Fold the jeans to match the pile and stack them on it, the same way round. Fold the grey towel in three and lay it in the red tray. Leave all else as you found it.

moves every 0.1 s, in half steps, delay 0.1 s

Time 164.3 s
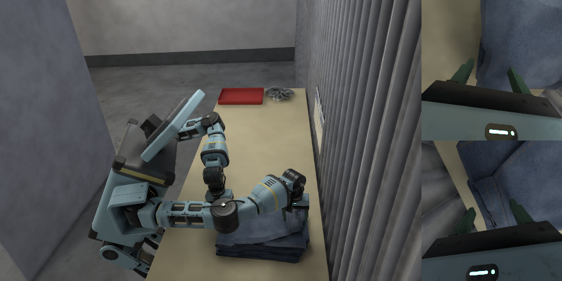C533 R562752474507600499403507522075e490702440 L487752488513598487597485482075e482683572

R483444486500504500500 L510446539497484509500
R474458477501506502500 L518460557500480508500
R464470472501506502500 L524470570504480507500e495482558
R459478469501506502500 L525478578504482505500e493484563
R458482465501504502500e476488445 L525482580504484505500e492490568
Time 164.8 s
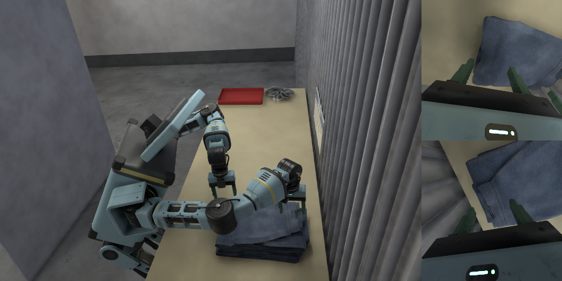C533 R556740470507600499404507526075e488698432 L491740500508599487600491495075e482679584

R456486466501504502500 L524484583506486505500e491496566
R456488466501504504500 L521488581506486505500e488494562
R455490464501504504500 L521490581504486505500
R455490464501506502500 L521492581504484505500
R454494462501508504500 L518494584504482505500
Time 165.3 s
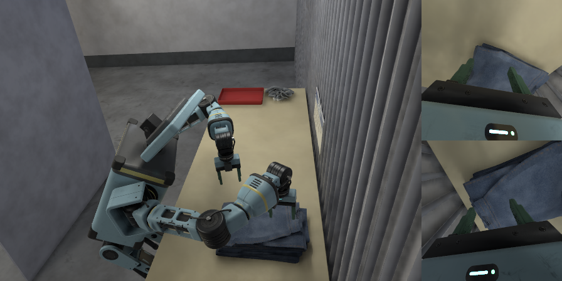C533 R544736460506600499405506530075e480696417 L498736522506599491599495509075e479678603

R452494461501510504500 L518494584504480505500e477498560
R451494459501512504500 L516494585505480503500
R449494457501512504500 L516494583505482503500
R448494455501512502500 L516494583503482503500
R448496455501510502500 L516498583503482503500e471504553
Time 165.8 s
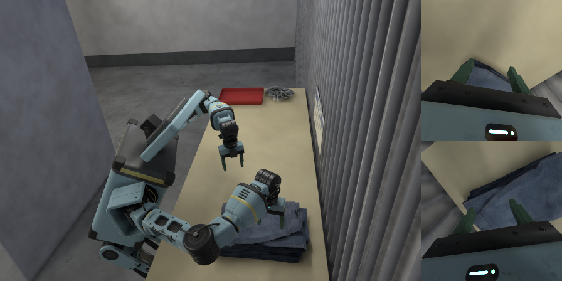C533 R531734449503600499408503539075e471697403 L503734546503600495596498527075e472679620

R448496455501510504500 L516498583503484503500e469504549
R448496455501510504500 L516496583503484503500e469506548
R448498455501508502500 L516498583503484501500e468508546
R448498454501508502500 L514498584504484501500
R448500454501510504500 L514498584505484503500
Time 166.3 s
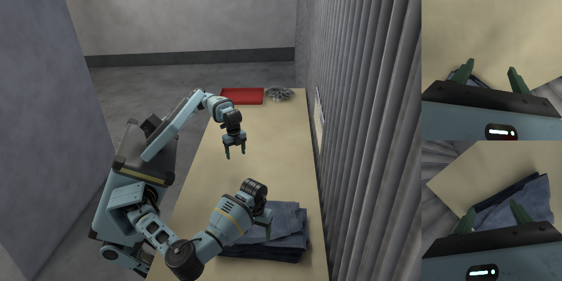C533 R516733437502600500412502548075e458699391 L507733569501600498591500542075e463681635

R448500454501510504500 L513498582503486503500
R459500463499506503500 L510500566503488501500
R471498474499504503500 L506500546503492501500
R485500486 L505500523
L502500508500498500500
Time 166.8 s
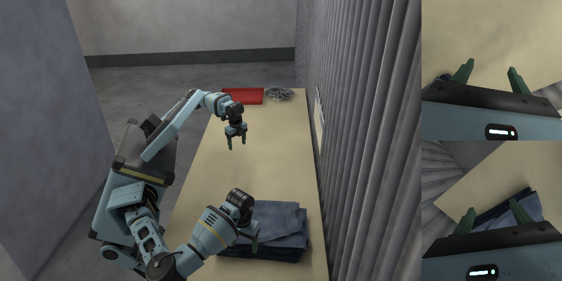C533 R504733426500600500416500554075e445701383 L510733588499600500585501553075e457684643

R500500500500500500500
hold
R503500501500502500460 L499500496500500500460
R513500508500504500460 L496502480500500500460e504492492
R524500518501508497460e521490512 L492502461499498498460e510486484
